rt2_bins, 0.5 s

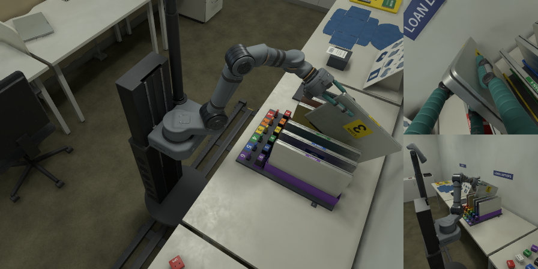R 674 325 361, 92 0 -40, 0 -100 -1, 31. Base. Camera 591 -631 1192, -33 51 -79, 84 54 0

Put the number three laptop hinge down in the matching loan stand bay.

0 138 128 113 128 128 128 255 128 128 128
